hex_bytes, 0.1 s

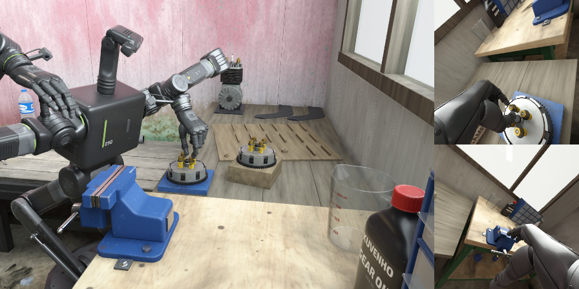R -368 239 819, 30 94 -17, 82 -34 -46, 96, tips 15 -12 123, 21 106 124, 4 106 125, -13 107 122, -28 104 102. L -76 427 1078, 0 100 1, -68 -1 73, 9, tips 19 -31 123, 15 -64 126, 7 -45 64, -10 -42 57, -22 -41 51. Base. Camera 541, 1 34 94, 100 -2 0

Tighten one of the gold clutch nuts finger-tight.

8008008008008008000008008008008008008008008008008008008008008008007DD8B67FD7FC7FF663E528008008008008008008007FF80E80080A816805806815800800800
